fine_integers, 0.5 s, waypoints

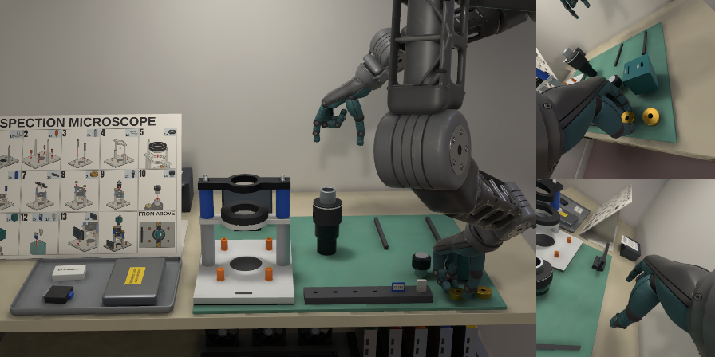R 458 -149 198, 0 0 -100, 91 42 0, 54, tips 15 -1 124, 15 94 125, 6 43 74, -10 41 66. L 76 15 26, 0 0 -100, -94 34 0, 23, tips 15 -27 124, 24 -64 125, 7 -65 125, -10 -41 64. Base. Camera -452 1187 701, 60 -72 -35, -77 -64 -1
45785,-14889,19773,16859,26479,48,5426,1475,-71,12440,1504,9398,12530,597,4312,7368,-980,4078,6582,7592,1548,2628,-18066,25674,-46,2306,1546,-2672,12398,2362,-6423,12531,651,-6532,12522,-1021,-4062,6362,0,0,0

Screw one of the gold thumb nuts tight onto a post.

45791,-14890,19777,16859,26479,48,5443,1482,-151,12434,1509,9403,12527,599,4344,7344,-980,4067,6534,7937,1903,4830,-18067,25673,-52,830,1534,-3354,12229,2285,-6045,12459,641,-6039,12357,-1020,-4067,5887,15,16,0
